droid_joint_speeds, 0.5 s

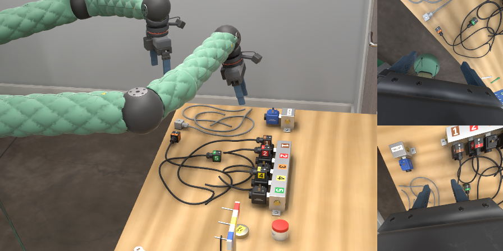R joints 94 32 -93 76 79 -87 78, 987 -213 184, 20 -14 -97, -55 -84 1, 52. L joints 93 16 -77 94 -87 103 -101, 745 -113 294, 0 0 -100, 0 -100 0, 110. Torso joints 611. Camera 204 -1808 1148, 30 80 -52, 93 -37 -4

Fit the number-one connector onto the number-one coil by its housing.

done
